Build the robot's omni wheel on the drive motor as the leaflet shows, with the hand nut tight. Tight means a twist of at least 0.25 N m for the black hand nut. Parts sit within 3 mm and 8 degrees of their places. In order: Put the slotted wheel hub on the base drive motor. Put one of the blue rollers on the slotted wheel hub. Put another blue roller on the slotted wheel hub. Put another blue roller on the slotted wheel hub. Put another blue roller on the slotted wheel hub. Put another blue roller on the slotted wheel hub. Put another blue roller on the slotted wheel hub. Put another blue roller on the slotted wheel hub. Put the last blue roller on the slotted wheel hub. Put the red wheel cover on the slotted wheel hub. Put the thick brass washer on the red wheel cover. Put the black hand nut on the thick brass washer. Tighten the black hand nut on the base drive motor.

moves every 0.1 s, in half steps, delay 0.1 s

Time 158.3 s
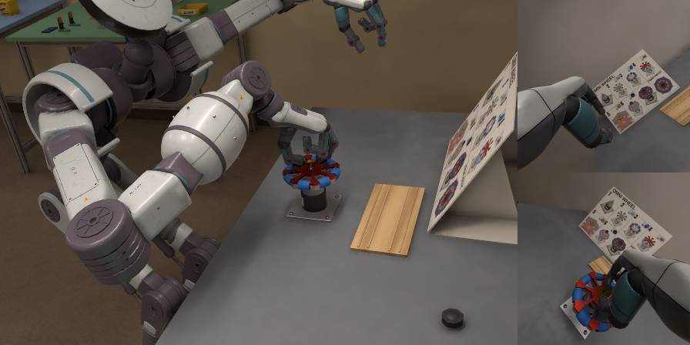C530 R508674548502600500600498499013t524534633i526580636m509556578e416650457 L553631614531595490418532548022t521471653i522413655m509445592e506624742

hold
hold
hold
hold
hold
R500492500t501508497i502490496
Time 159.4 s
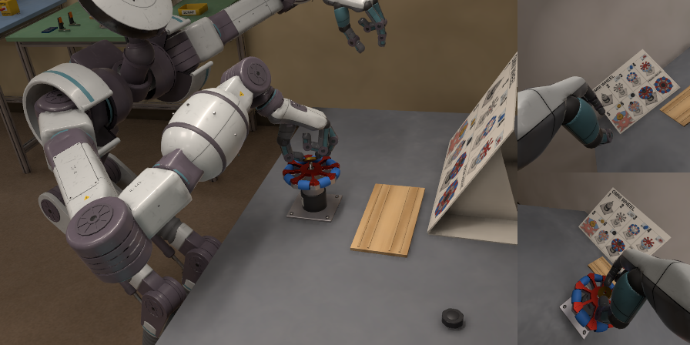C530 R508672548502600500600498500013t524534634i526579636m509556578e416649457 L554631614531595490418532548022t521471653i522413655m509445592e506624742

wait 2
R501498498
R501500498
R500504500501502498500
R500506500
R500506500
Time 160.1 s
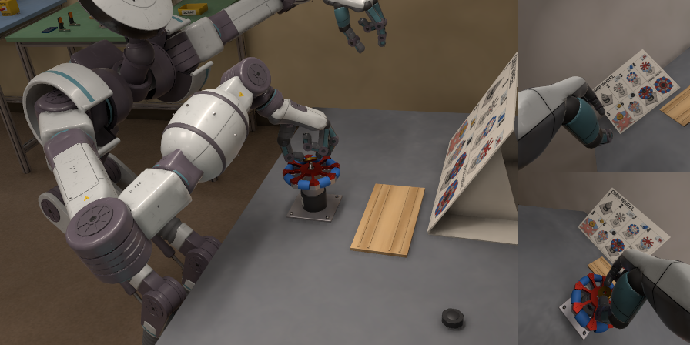C530 R508672548503600501600497499013t524534634i526579636m509556578e416649457 L554631614531595490418532548022t521471653i522413655m509445592e506624742

R500508500
R500510500
R500510500
R500510500
R500514500t501508497i501491496
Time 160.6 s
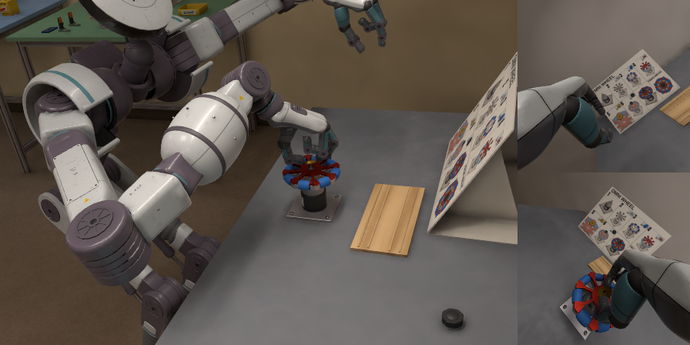C530 R508674548503600500600497499013t523534634i526579635m509556578e415651457 L553631614531595490418532548022t521471653i522413655m509445592e506624742

R500500500t502510496i502490495
Ri502489495
hold
hold
hold
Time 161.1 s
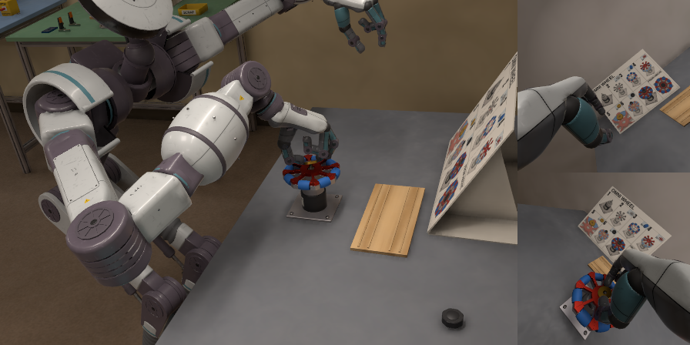C530 R508674548503600500600497499013t524534634i526579635m509556578e416651457 L554631614531595490418532548022t521471653i522413655m509445592e506624742

hold
R502490501t501507497i501492497
R500482500i501493497
R500486500
hold
R500500500
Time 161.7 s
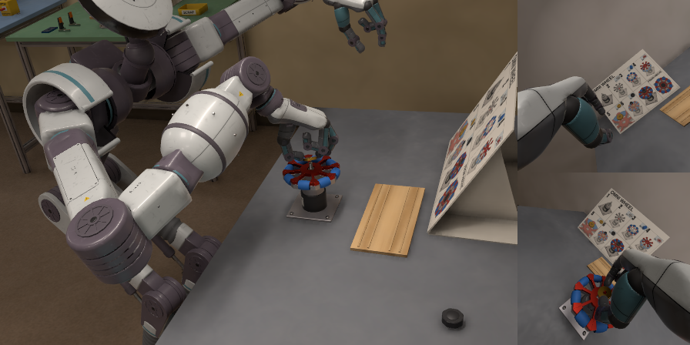C530 R508671548503600500600497499013t524534634i526579635m509556578e416649457 L554631614531595490418532548022t521471653i522413655m509445592e506624742

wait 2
R500500500
R498502499
R499504497
R501506498500498500500
R500506500
R500506500
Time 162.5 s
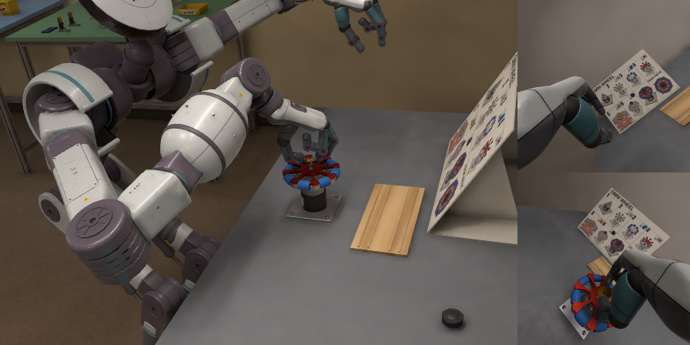C530 R508672548503600500600497500013t524534634i526579635m509556578e415650457 L554631614531595490418532548022t521471653i522413655m509445592e506624742

R500506500
R500508500
R500510500
R500510500
R500512500i501492497
